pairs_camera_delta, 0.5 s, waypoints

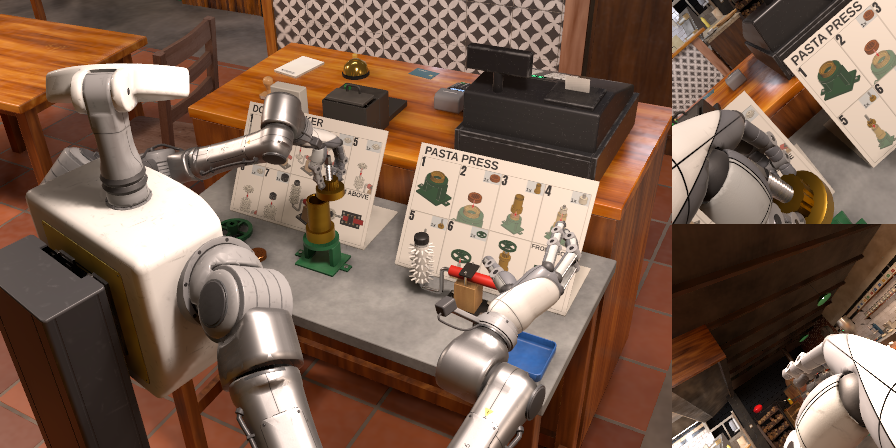R 288 34 1212, 9 -58 81, 87 -35 -35, 104, tips 9 -10 133, 25 112 135, 7 113 135, -11 113 131. L -16 -102 1786, 7 82 56, -64 47 -61, 32, tips 15 -27 134, 26 -75 135, 7 -75 135, -11 -46 60. Base. Camera 1174, -6 -82 -56

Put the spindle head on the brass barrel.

R: position x=-1 y=+0 z=+0 rotation rx=+0.0 ry=+0.1 rz=+0.0 index index_x=+0 index_y=+0 index_z=+0 ring ring_x=+0 ring_y=+0 ring_z=+0 | L: position x=-32 y=-14 z=+31 rotation rx=-0.2 ry=-3.8 rz=-2.4 grip=-15 thumb thumb_x=+2 thumb_y=-29 thumb_z=-9 index index_x=-2 index_y=+15 index_z=-4 middle middle_x=-1 middle_y=+13 middle_z=-5 ring ring_x=+0 ring_y=+0 ring_z=+0 | base forward=+0 left=+0 turn_left=+0.0
